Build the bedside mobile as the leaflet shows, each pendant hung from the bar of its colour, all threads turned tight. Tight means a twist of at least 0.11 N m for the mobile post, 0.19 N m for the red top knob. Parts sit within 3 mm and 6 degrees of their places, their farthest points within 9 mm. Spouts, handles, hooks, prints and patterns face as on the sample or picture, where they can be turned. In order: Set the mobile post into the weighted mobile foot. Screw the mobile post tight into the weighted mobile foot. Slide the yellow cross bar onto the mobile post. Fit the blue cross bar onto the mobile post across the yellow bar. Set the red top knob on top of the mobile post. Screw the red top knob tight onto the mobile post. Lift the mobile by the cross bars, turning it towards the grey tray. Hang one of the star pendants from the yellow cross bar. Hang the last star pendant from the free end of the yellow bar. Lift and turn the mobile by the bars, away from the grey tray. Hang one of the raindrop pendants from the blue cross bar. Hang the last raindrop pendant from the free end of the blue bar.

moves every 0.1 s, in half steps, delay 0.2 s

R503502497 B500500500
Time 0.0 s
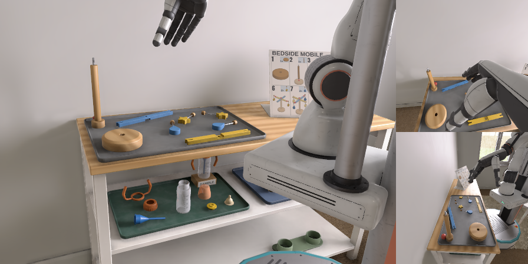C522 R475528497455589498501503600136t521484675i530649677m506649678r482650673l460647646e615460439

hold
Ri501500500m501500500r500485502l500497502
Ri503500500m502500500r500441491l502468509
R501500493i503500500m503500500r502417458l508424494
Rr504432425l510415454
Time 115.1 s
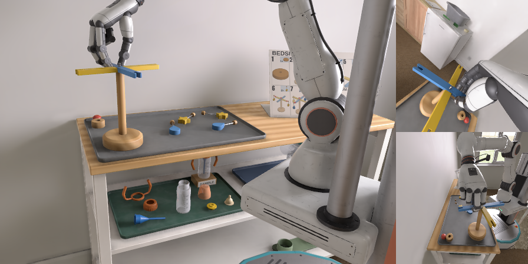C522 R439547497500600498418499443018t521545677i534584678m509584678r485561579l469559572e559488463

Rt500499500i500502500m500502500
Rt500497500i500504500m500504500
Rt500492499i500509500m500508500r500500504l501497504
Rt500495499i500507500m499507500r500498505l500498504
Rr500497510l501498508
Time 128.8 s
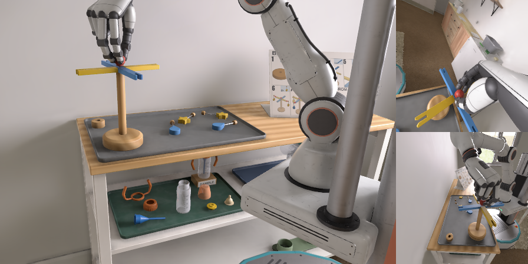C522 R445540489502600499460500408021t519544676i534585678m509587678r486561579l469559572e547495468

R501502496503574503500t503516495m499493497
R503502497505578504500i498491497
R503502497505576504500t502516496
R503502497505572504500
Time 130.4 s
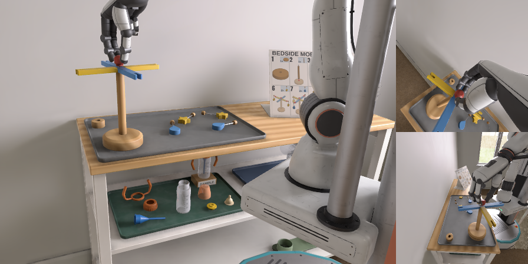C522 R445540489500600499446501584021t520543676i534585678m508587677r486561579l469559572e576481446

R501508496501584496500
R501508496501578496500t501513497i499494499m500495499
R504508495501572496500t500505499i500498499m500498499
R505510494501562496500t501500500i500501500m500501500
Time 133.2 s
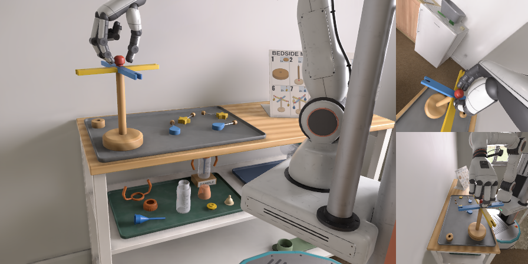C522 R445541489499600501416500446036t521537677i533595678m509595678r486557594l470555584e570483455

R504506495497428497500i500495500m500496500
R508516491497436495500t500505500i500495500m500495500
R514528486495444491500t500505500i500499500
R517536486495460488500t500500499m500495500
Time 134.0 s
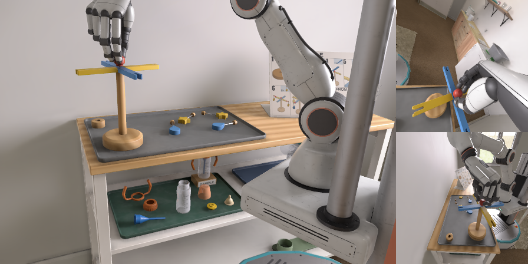C522 R444539489497600500480499402024t521543676i534591679m509586678r486557594l470555584e543498470

R505504494502564501500t503518495m499494497r500500496l501501496
R503502497502568501500t506517495r500500496l501501496
R501504496502572501500t506516496i499493498r500500496l501501496
R502504494502580501500t505516496i499492498r500501496l500501497
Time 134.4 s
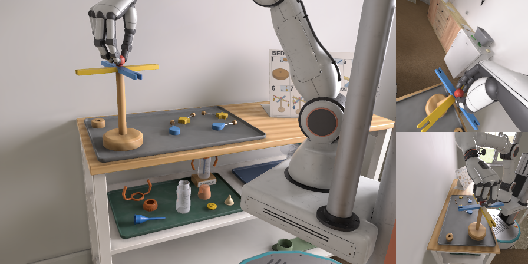C522 R445540489500600500444500417021t519546676i534588678m508588677r486557590l470556580e553490465

R502502494503580503500r500501496l500501497
R501504493502576504500r500501496l500501497
R501504493503570503500
R501502493503566503500r499501497l500501497
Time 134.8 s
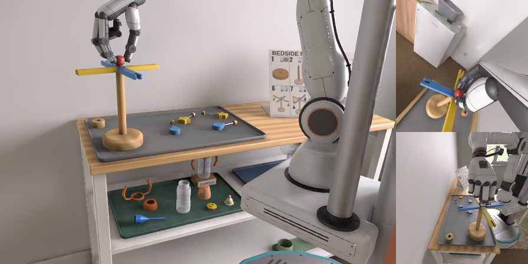C522 R445541490501600500408500460021t520546676i534589678m508587677r486558584l470558576e569483455

R500504494503562503500
R500504494502560501500r499502498
R500504494503560500500
R498504493503560500500
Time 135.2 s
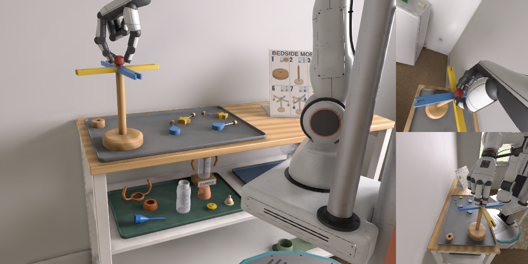C522 R445541490500600499400500509021t520545677i534588678m508587677r486559581l469559573e580480448

R498504493503560500500r500502499
R498504493504564498500
R498504493504568498500
R498504493503570500500
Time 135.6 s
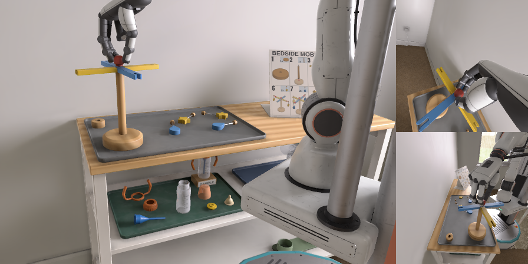C522 R446541490500600499414501551021t520545677i534588678m508586677r486561580l469559572e583480446

R498504496501578498500
R498506496503588497500t505517495
R498506493503588497500
R498506493503584497500
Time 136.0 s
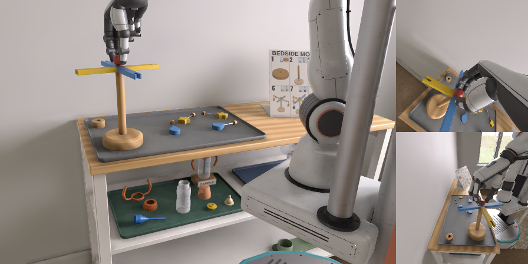C522 R446541490500600498455501589021t520545677i534588678m508586677r486561580l469559572e576481446

R501506496501578496500t503511497i498495498m500497499
R501506496501570496500t501502500i500499500m500499500
R501508496501556496500t500499500i500501500m500501500
R501508496500530497500t501499500i500502500m500502500
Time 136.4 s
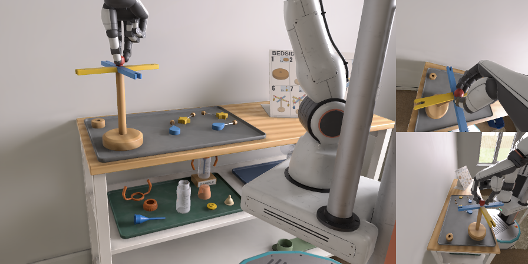C522 R446541489500600499515501599022t520545677i534588678m508586677r486561580l469559572e557486445

Rt501499500i500503500m500502500
Rt501499500i500503500m500503500
Rt501495500i500505500m500506500r500499502l500499502
Rt502494499r500500505l501496504
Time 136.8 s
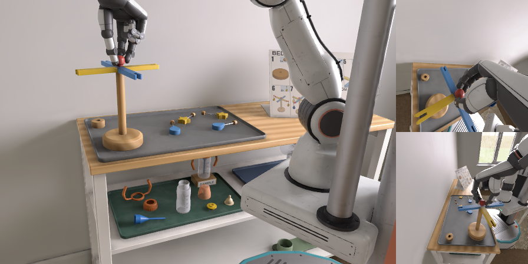C522 R445541489501600498533501594027t520542677i534591678m508589677r486561580l469559572e547491446

Rt501496500r500498505l501497507
Rt501500500r500495506l501499504
R504500495500490500500t500501500r500497506l500500503
R503500497500466500500m501501501r500498505l500500502
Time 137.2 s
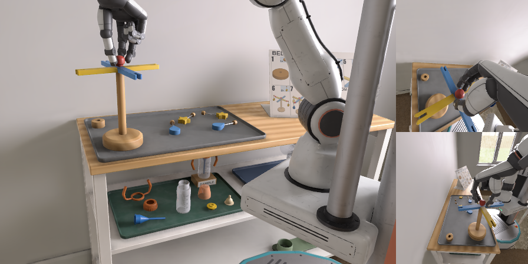C522 R445542489501600498533501594037t521536677i534595678m508594677r486559585l470556578e547491446

R503500497500444503500l500500502
R501498496500430503500r500500503l501500502
R502498494500424503500l501500502
R504498495500416503500r500501502l501500503
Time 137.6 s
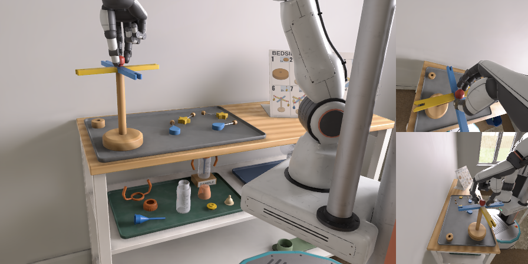C522 R445542490502600498503502600036t521538677i534595678m509595678r486556591l469556581e555487446

R504498495499410504500
R504496495499412504500l500500502
R503496497499422507500
R503498497499430507500
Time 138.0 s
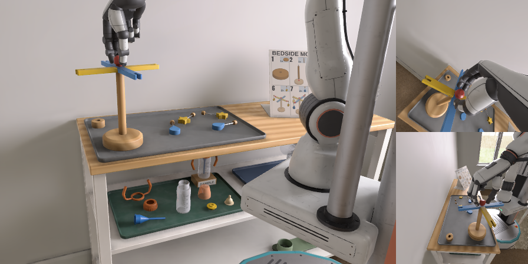C522 R445542489503600499443503582036t521538676i534595678m509595678r486557593l470556584e574481446

R503498497499436504500
R503498497499440504500
R503498497499442504500
R503500497499442502500
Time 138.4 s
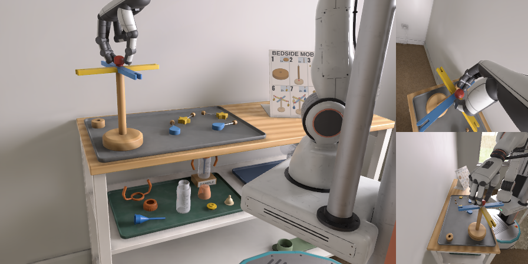C522 R445541489502600499409502541036t521538676i534595678m509595678r486557593l469556584e582480446

R501500496499440502500
R500500497499438502500
R503500497499438502500
R503502497497434500500
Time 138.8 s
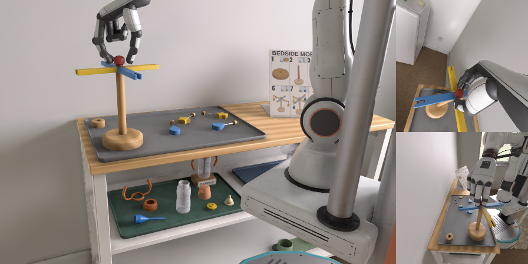C522 R445541489501600500400501498036t521538676i534595678m509595678r486557593l469556585e580480448

R501500496497430500500
R501500496497424500500
R504502495497420500500t500502500i500497500m500497500
R504504495497424497500t500505500i500494500m500494500
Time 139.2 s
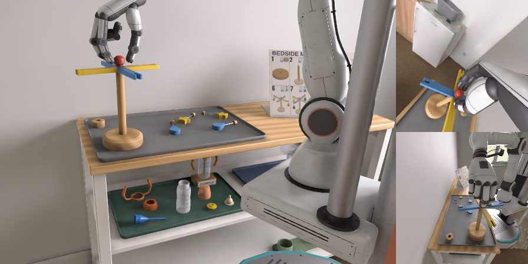C522 R445541490499600500414500449036t521538676i534595678m509595678r486557593l469556585e570482454

R502504494497430497500m500494500
R508512491497434495500t500504500i500494500m500494500
R516526487495442491500t500504500i499499499m500494499
R517536486495452488500i499499499m500499499
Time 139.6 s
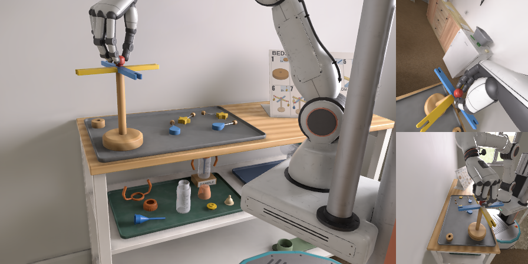C522 R445539490497600500460499409026t521543676i534591679m509589679r486557593l469556585e550492466

R520536485495472488500t500504500
R520534485495494488500t500502499i500496499m500497499
R519530487495518491500t501507498i499493499m499494499r500501497l501500497
R513522490498540493500t502512496i499491498m499492498r500500496l501501496
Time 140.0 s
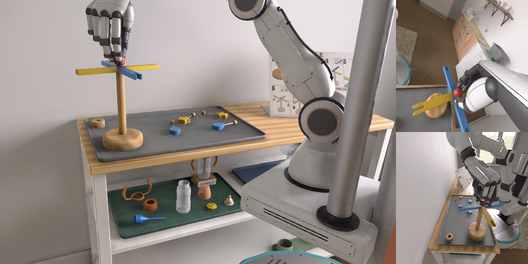C522 R445539490498600500481499402024t521545677i534592678m509588678r486557593l469556585e542499470

R507506495501554498500t503515496r500500496
R503504497502564501500r500500496l501501496
R503504497500568503500r500500496
R504502495502574501500r500501496l501501497
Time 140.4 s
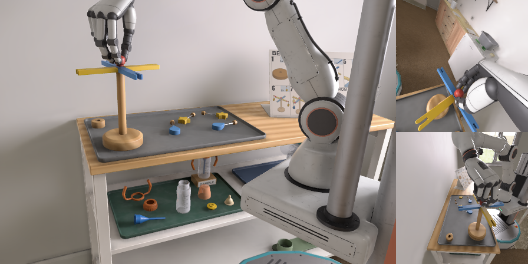C522 R445540490501600499452499412021t520545676i534588678m508586678r486557589l470556581e550493467

R504502495503578503500r500501496l500501497
R504504495503578503500
R504502495503574503500r499501496l500501497
R502502494503570503500
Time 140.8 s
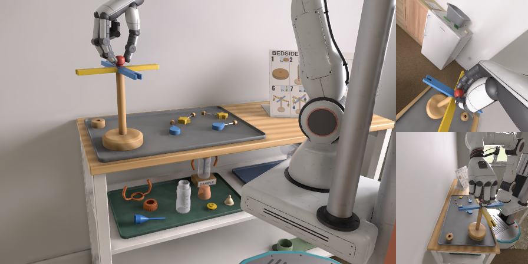C522 R445541490501600498413500451021t521545676i534589678m508586678r486558584l470558576e566484457

R502502494503566503500r499501497l500501497
R500502494502562501500
R500502494503560500500r500502499
R501504493503558500500
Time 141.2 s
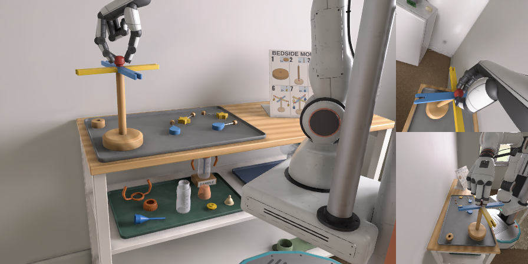C522 R446541490500600498400500501021t521545676i534589678m508586678r486559580l469559573e579480449

R501504493503560500500
R500504494503562500500
R500504494503564500500
R500504494504566498500
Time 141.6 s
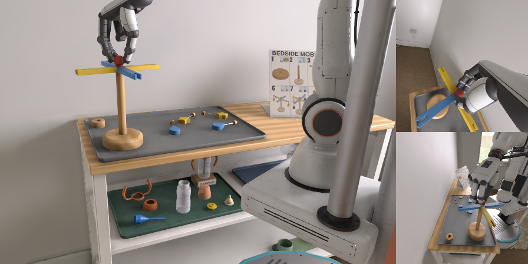C522 R446541490500600498411501545021t522545676i534589678m508585678r486560580l469559572e584480446

R500504494503576497500
R498504496503584497500
R498504496503588497500
R500504494503586497500
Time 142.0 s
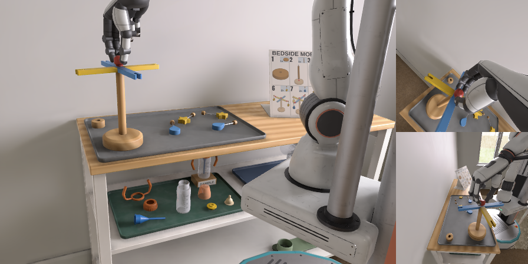C522 R446541490499600498446501584021t522544676i534588678m508585678r486560580l469559572e579480446

R500504494500584497500t501513496m500495498r499501499
R501506496500576497500t501506498i499498499m500498499r500500499
R501506496501566496500t501500500i500501500m500501500r500499500
R501506496501542496500t501500500i500502500r500500501
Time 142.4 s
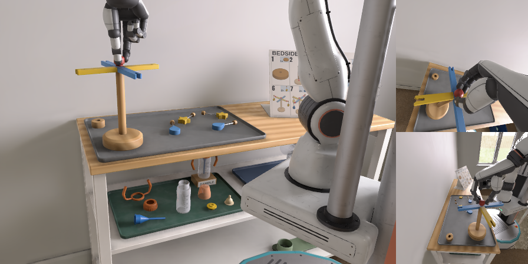C522 R446541490499600499508501600021t521544676i534588678m508585678r486561580l469559572e561485445

R501506496500518497500t501500500i500503500m500502500
R503504497501486498500t501499500i500503500m500502500
R501502498501458498500t501497500i500504500m500504500
R503500497500438500500t501496500i500504500m500508500r500500504l501498505
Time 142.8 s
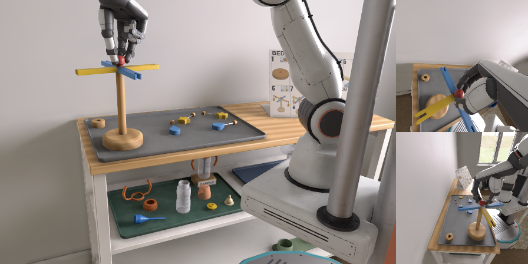C522 R445541489500600499531501595026t520541677i534590678m508587678r486560580l469559572e548490446

R503498497499426502500r500499506l500498505
R502498494500422503500l501498508
R502498494500414503500t500501500r500496506
R502498494499412504500t500501500r500497505l500500504
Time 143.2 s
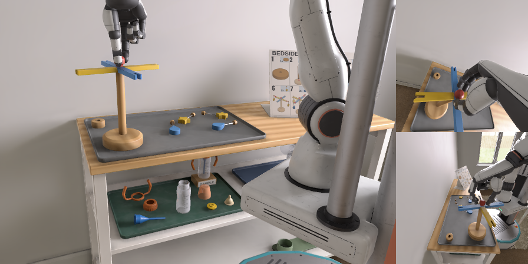C522 R445542490502600499483501599037t521537677i534595678m508595678r486560585l469557577e562484446

R504496495500418506500r500498505l500500502
R504496495500426506500l500500502
R504498495499430504500r500501502
R503498497499436504500r500501502l501499502
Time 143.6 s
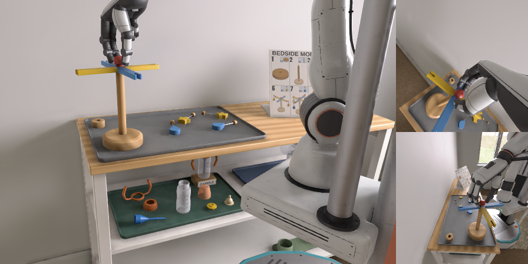C522 R446542490502600500428502569036t521538677i534595678m508595678r486556592l469556582e579480446

R500496497499440504500
R501498496500442503500
R501500496499442502500
R501500496499442502500
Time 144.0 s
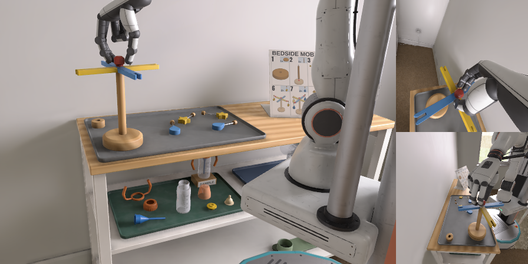C522 R445541490501600500403500523036t521538677i534595678m508595678r486557594l470555584e583480447

R501500498497440503500
R503500497497438500500
R501500496497434500500
R502500494497428500500
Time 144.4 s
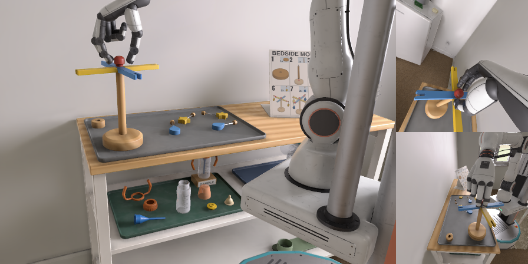C522 R445541490500600500403500477036t521538677i534595678m508595678r486557594l470555584e576481451

R502500494498422499500
R502500494498424499500t500503500i500498500m501497500
R502502494497426497500t500505500i500497500m501496500
R502506494497430497500t500505500i500497500m500495500
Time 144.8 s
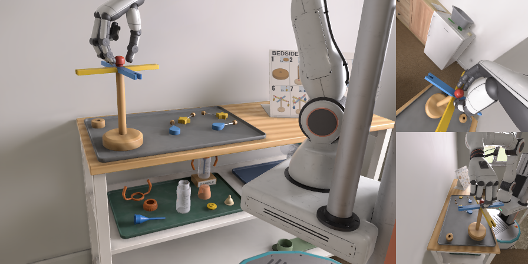C522 R445541490499600501425500434036t521538677i534595678m508595678r486557594l470555584e566484457

R508514491497434495500t500504500i500497500m500495500
R514526486495442491500t500504500i500500501m500495500
R518536484493456486500t500504500i500501500m500495500
R518538484493478486500t500504500m500501500
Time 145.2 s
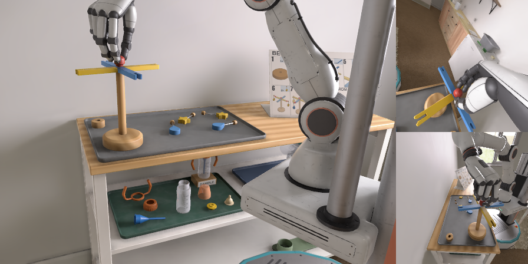C522 R445539490497600501467500406026t522544677i534593678m509589678r486557594l470555585e550493467

Rt500501500i500497500m500499500
Rt500507498i499494499m500497499r500500498l500500498
R520530485496498492500t501512496i499492498m500493497r500500496l501500496
Rt502515495i499493498m500492497r500500496
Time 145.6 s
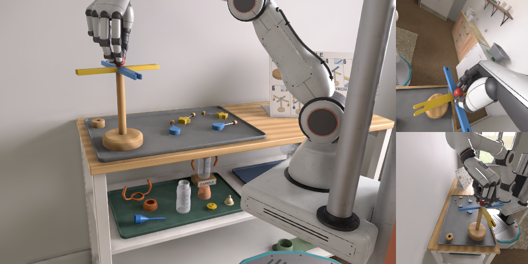C522 R445540490499600499481499402024t521545677i534592678m509588678r486557594l470555584e541499470

Rr500500496l501501496
R516526487500508494500i499495499r500500496l501501496
R512520489500526497500r500500496
R508512494501546498500r500501496l500501497
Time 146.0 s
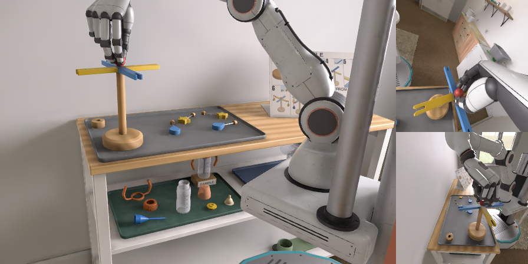C522 R445540490500600498480499402021t521546676i534590678m509587677r486557589l470556579e541500471

R501504498503558503500r499501496l500501497
R501504496502564504500
R504504495500572503500i499495498r499501497l500501497
R504504495502578501500
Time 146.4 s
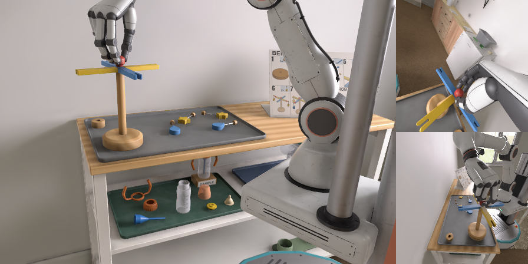C522 R445541490501600499448499415021t520546676i533589678m509587677r486557584l470558575e551492466

R502504494502578501500t502514496r500502498l500501498
R502504494503574503500
R501502496503572503500r500502498l500501499
R501502493503568503500
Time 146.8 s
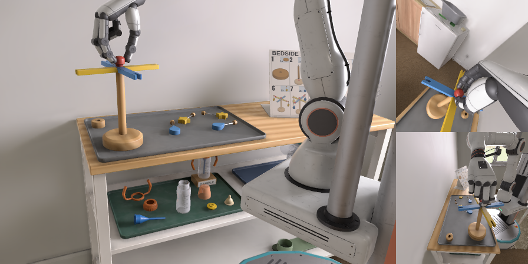C522 R445541490501600498410500456021t520546676i533589677m509587677r486559581l469559573e568483456

R500504494503564503500
R500504494502562501500
R500502494503560500500
R500504494503558500500
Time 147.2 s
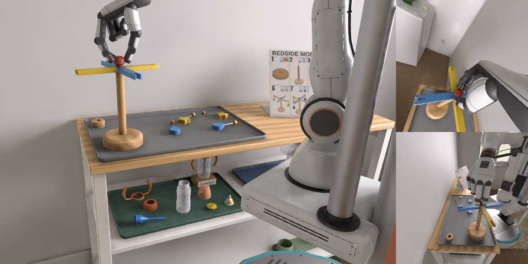C522 R445541490500600498400500505021t521545676i533589677m509587677r486560579l469560572e580480449

R500504494503558500500
R501504493503560500500
R500504494503564500500t500515496m499494498r499501500
R500504494501568498500
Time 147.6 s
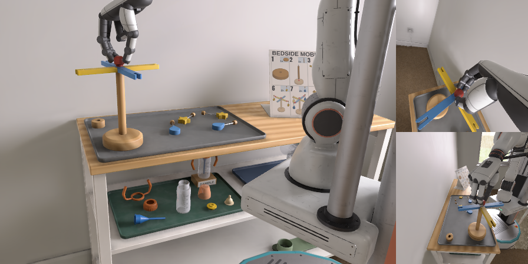C522 R446541490500600498412500547021t521545676i533589677m509586677r486560579l469560572e584480446

R498504496503576497500
R498504496503586497500
R500504494503590497500
R500506494503586497500
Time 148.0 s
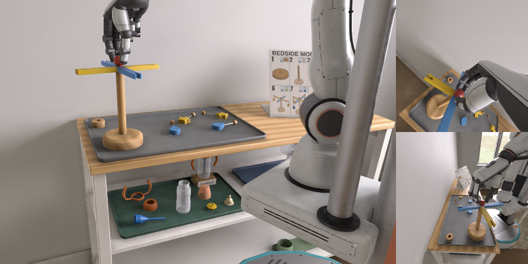C522 R446541490499600499449501586021t520545676i533589677m508586677r485561580l469560572e578480446

R500506494501582496500t501513497i500496499m500495498
R501506496500574497500t500505499i500499500m500498499
R501506496500566497500t501500500i500501500m500501500
R504506495500542497500t501499500i500502500
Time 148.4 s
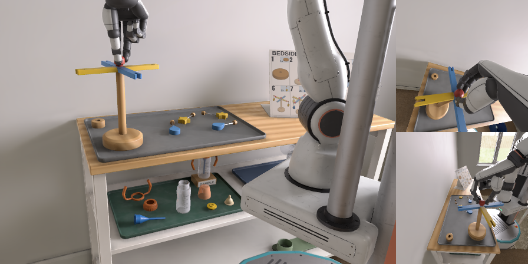C522 R445541489499600499509501600022t519544676i534588677m508586677r485561580l469560572e560485445

Rt501499500i500503500m500502500
R503504497501482498500t501499500i500503500m500502500
R501502498501454498500t501498499i500504500m500504500
R503498497500436500500t501498499i500501500
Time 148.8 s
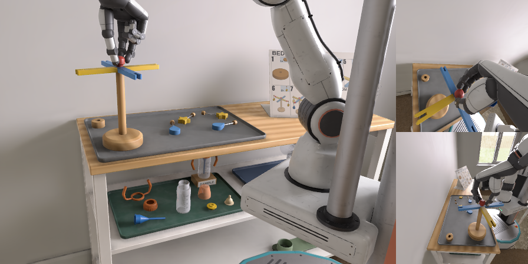C522 R445542489500600499531501595027t519541677i534591677m508588677r485561580l469560572e548490446

R503498497502426501500i500499500
R502498494500422503500r501500500l499500500
R502498494500416503500
R504496495499412504500t500499500i500501500m500502500r501499502l500498503
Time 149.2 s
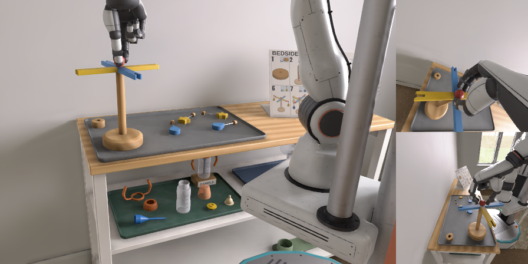C522 R445542490502600499483501598032t520539676i533592677m508592677r485561580l469560572e562484446

R504496495499418504500t501499501l501498505
R504496495499424504500i500502501m500502501r499497509l501500505
R502498494499432504500i500502501l501500505
R503498497499436504500m501501500r499499504l501500504
